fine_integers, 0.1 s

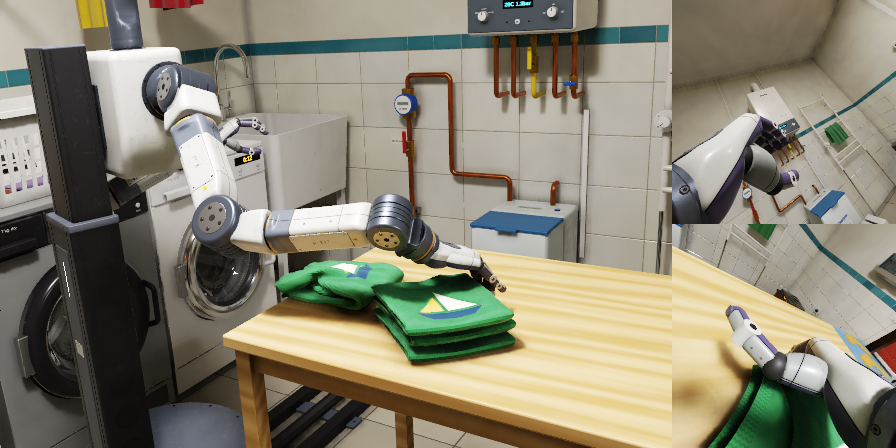R 275 -786 815, 18 -6 -98, 94 -30 19, 21, tips 116 39 44, 21 76 126, 4 74 125, -13 74 122, -29 103 103. L 457 141 982, 85 -34 -41, -38 15 -91, 40, tips 15 -19 124, 21 -75 125, 4 -74 125, -13 -75 121, -27 -77 109. Base. Camera -594 -1581 1314, 58 77 -28, 78 -62 -7
27533,-78639,81470,24044,17584,1668,2106,11587,3885,4366,2112,7570,12570,418,7411,12530,-1257,7440,12161,-2903,10288,10283,45736,14091,98167,-12464,18427,-11914,4005,1482,-1935,12444,2091,-7469,12543,405,-7410,12513,-1283,-7482,12134,-2732,-7663,10945,0,0,0

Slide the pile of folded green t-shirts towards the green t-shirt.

27314,-78410,81406,23946,17743,1695,1744,11588,3872,4368,2111,6803,12516,416,7368,12519,-1253,7420,12158,-2772,10475,10244,45729,14084,98167,-12463,18427,-11913,4063,1471,-1878,12402,2083,-7403,12524,410,-7460,12518,-1280,-7487,12130,-2785,-7622,10922,-8,-3,-2
